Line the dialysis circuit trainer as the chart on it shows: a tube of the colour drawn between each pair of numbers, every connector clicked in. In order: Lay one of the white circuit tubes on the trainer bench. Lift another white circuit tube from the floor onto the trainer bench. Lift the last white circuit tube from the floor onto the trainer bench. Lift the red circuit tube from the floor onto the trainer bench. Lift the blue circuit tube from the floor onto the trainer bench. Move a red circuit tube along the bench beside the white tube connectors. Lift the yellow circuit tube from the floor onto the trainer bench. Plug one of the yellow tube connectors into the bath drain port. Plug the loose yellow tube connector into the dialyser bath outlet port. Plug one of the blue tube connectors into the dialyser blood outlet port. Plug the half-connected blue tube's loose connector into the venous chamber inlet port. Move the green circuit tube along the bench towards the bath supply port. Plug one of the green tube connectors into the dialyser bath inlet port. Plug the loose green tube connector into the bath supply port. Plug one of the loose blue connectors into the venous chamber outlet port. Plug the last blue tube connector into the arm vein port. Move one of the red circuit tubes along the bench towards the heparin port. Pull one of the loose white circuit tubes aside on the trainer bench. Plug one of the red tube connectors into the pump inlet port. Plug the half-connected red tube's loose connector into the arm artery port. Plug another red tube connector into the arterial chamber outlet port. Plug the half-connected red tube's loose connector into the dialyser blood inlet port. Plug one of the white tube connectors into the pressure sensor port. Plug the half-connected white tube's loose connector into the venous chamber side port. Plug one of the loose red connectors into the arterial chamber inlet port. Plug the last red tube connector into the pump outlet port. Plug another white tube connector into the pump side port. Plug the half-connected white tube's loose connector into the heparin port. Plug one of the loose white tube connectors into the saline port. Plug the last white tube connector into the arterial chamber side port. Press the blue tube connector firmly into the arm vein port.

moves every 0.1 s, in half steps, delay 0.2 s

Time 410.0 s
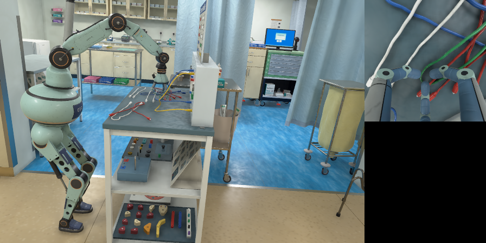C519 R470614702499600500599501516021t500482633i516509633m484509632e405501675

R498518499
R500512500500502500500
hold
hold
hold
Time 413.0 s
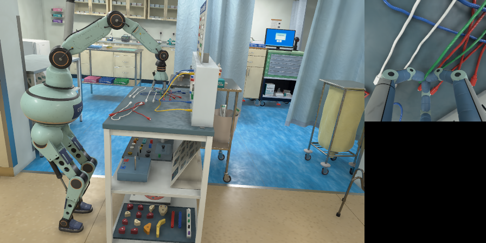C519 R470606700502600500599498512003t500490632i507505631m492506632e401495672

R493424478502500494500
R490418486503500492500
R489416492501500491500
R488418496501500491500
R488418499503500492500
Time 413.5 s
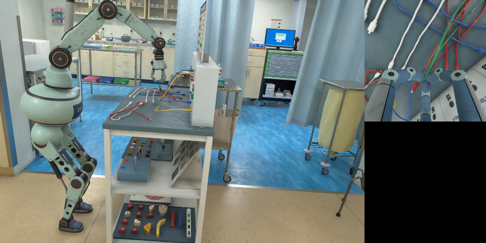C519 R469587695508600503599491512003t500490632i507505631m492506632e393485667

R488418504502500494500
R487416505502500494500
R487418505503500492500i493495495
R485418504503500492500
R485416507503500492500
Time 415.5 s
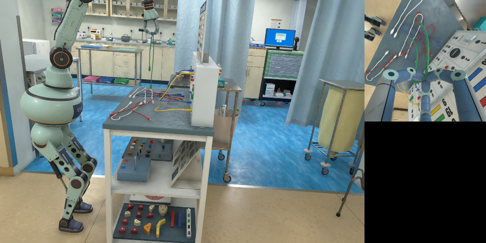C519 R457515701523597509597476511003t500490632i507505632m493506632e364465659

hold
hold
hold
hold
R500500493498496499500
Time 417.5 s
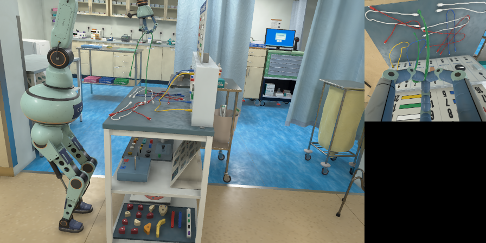C519 R453512659525597503550485585003t500490632i507505632m493505632e351461650

R501500422483458500500
R502500421483458500500
R505500420482460502500
R506502419482460502500
R509504418484462501500
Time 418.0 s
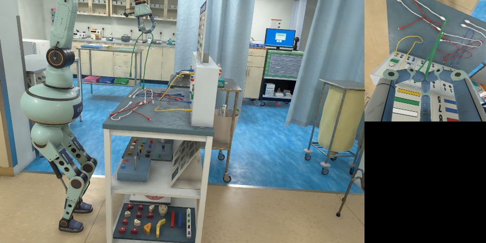C519 R453512637525597498513498599003t500490632i507505632m493505632e352461648

R509504418484462501500
R512504418485462504500
R515504417485464504500
R516510416485464504500
R515514417485462504500
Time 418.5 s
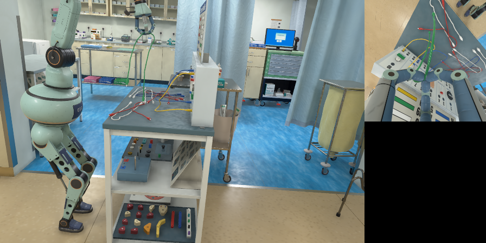C519 R456513615524597495477511597003t500490632i507505632m493505632e359463644

R513522419485462504500
R513534423486464502500
R513552443489470502500
R510572465490476503500
R506584495493482503500
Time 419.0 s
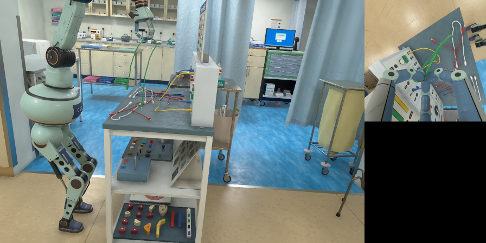C519 R460522594523597492447520582003t500490632i507505632m493505632e367467637

R502586521497488500500
R501582540497486500500
R500576552499484502500
R502574560499482504500
R501568564500480507500
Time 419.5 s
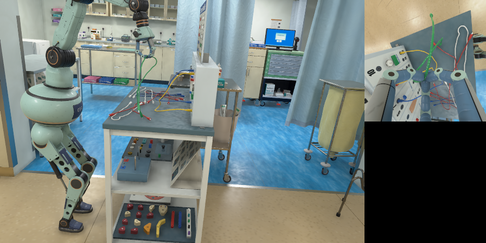C519 R461544600522597492434521572003t500490632i507505632m493505632e368467638

R500566566501480508500
R500566569503480507500
R499564568501480506500
R499564568500480507500
R497564567500480507500
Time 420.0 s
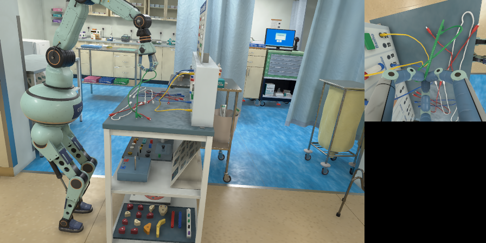C519 R461563618517598496421516558002t500490632i507505632m493505632e372468642

R497568567503480507500
R496568564503480507500
R498572562501480508500
R497574557500482507500
R497578552500484507500
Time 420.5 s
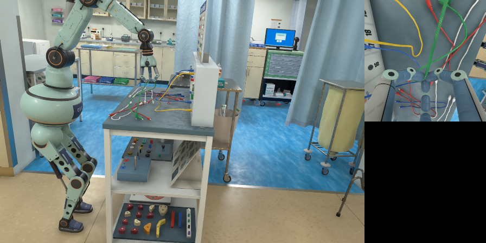C519 R460581636510599499410510543002t500490632i507505632m493505632e380473645

R496578547501486508500
R496578544501486508500
R498572538500488507500
R498566530501490506500
R499554522502492504500
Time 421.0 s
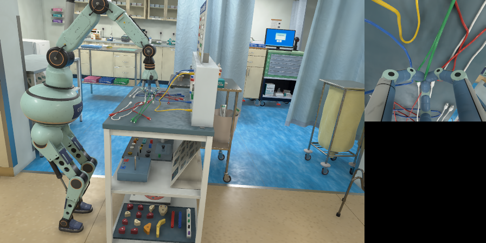C519 R458602648503600499405503530002t500490632i507505632m493505632e392481649

R497546515500494503500
R497532510500496503500
R500524507500496500500
R500514503
hold
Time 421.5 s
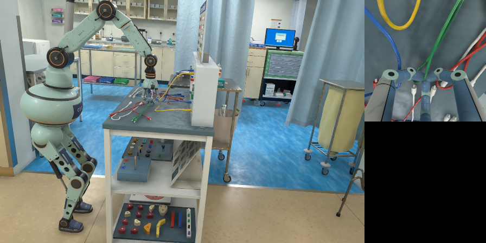C519 R458613652500600500403500524002t500490632i507505632m493505632e398487651

hold
hold
hold
hold
hold
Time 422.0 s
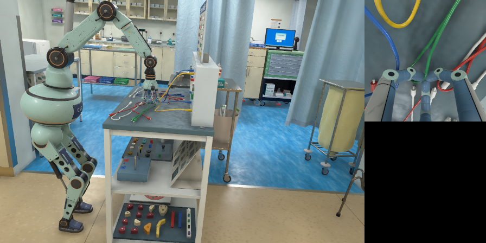C519 R458614653500600500403500524002t500490632i507505632m493505632e398487651

hold
hold
hold
hold
hold
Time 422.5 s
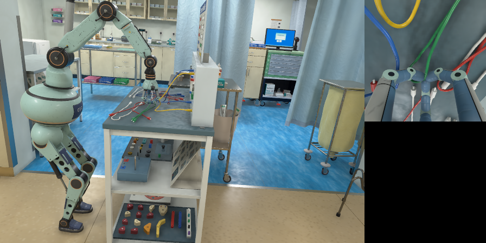C519 R458614653500600500403500524002t500490632i507505632m493505632e398487651

hold
Rt500494503i497498500m502498500
Ri505502503m494502503
Rt500494503i505502504m494502504
Rt500494502i505503503
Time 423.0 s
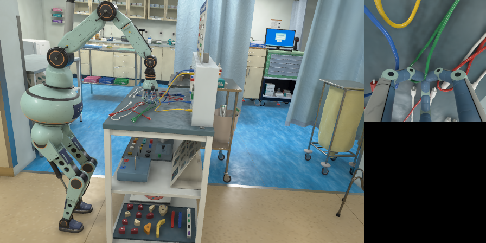C519 R458614653500600500403500524004t500488633i507505633m492505633e398487651

Rt500494502i506503503m495503503
Rt500494501i506503503m495503503
Rt500495501i506503503m495503503
Rt500495501i506503503m494503503
Rt500495501i506503503m494504503
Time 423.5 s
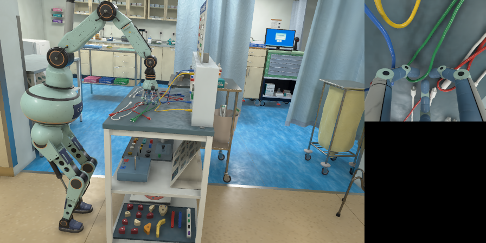C519 R458614653500600500403500524022t500479636i515509637m484509637e398487651

Rt500496500i506503502m494504502
Ri506504502m494504502
Ri506504502m494504502
Ri506504502m495503502
R500492500t500499501m496502502
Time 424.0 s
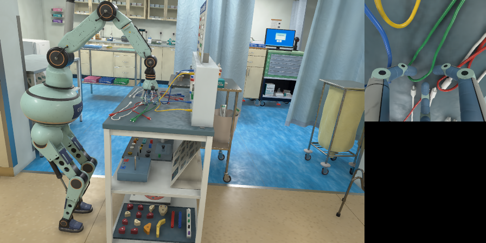C519 R458614653500600500403500524038t500473636i523513641m476514641e398487651

R500476500t500498502i504502502m497502502
R500456500t500498503m497501501
R499438502t500497503m497501501
R500436500t500497503i502501501m497501501
R500448500t500497503i502501501
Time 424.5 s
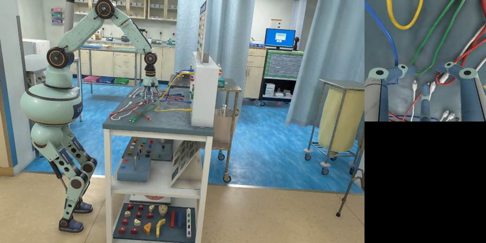C519 R458605653501600500403501524049t500471639i530517644m470517644e394483651

R500468500t500497503i502501501m499501501
Rt500497503i502501501m499501501
Rt500496503i502501501m499501501
Rt500496502i502501501m499501501
Rt500496502i502501501m499501501
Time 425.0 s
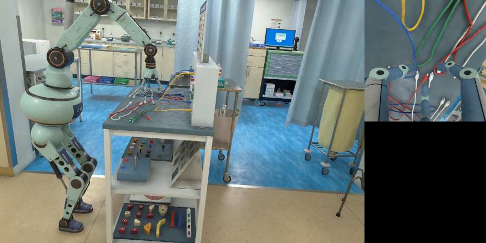C519 R458597653501600500403501524056t500466644i532518645m468518645e390480651

Rt500497502i502501501m498501501
hold
Rt500499501
hold
B500496500
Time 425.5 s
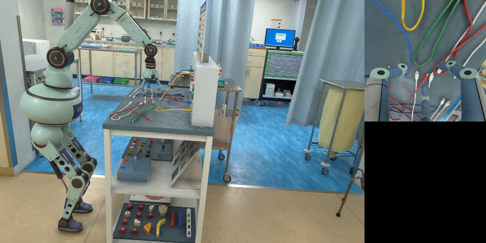C519 R458597653500600500403500524062t500461647i534520646m466519646e390480651

B500490500
B500482500
B499475500
B499471499
B499468499
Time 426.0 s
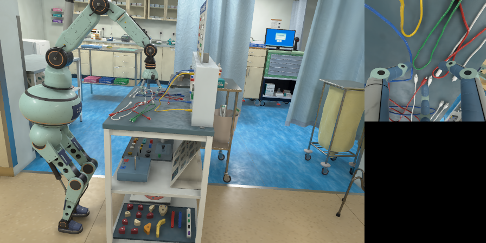C519 R458597646500600500403500524063t500461647i534520646m466520646e390480644

B499467499
B499467500
B500470500
B500473500
B500480500
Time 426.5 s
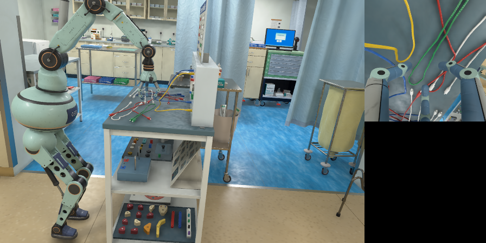C519 R457597628500600500403500524063t500461647i534520646m466520646e389480626

B499487500
B499494500
hold
hold
hold
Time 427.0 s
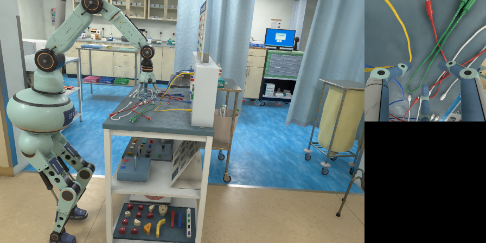C519 R457597622500600500403500524063t500461647i534520646m466520646e389480620

hold
hold
R497488493t500501494i496498489m504498489
R494478484500502500500t500506490i493496486m507496486
R490480469497510498500t500507487m507496488
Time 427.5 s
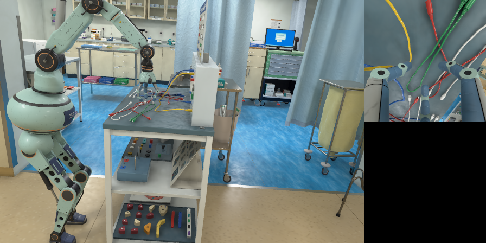C519 R457597621500600500403500524061t500461646i533519645m467519645e389479620

R487486459491522496500t500509490i492496494m508496494
R487494459486536492500t500506495i491495499m509495499
R488500465483546490500t500504499i489494500m510494500
R490502469481550492500t500503500i496497500m504497500
R492502473480552491500t500506500i496497500m504497500
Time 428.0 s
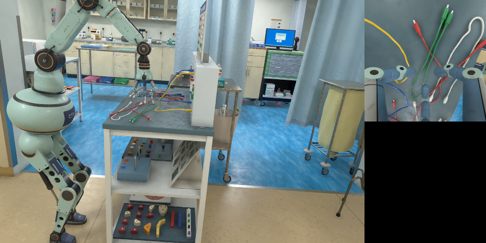C519 R454594611504599490412509548034t500472633i520512633m480512633e384476618

R492506473478554489500t500508500
R491508474481552489500t500505500i498499500
R493508475481552489500t500504500
R493508475480554491500t500501498i497498498m503499498
R493510475480554491500t500504497i493496495m507496495
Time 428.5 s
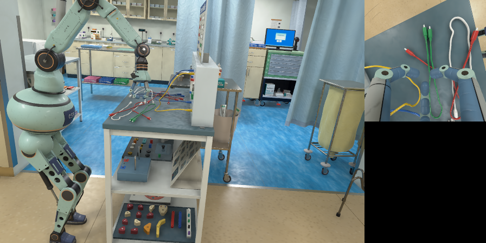C519 R452595603504595470446528580023t500479633i516509633m484509633e385476620

R493512475481552489500t500502500i499500500m500501500
R493514475479552488500t500501501i502501501m498501501
R493516475478554489500
R495518477480550491500
R496522475483548490500
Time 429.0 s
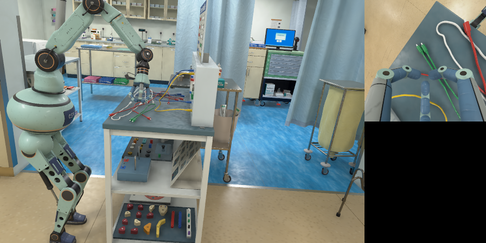C519 R450598596494588452493547588019t500482632i515508632m485509632e391482622

R495522477486540492500
R494524481487532494500
R496526485492520497500
R496526488497508498500
R499516492
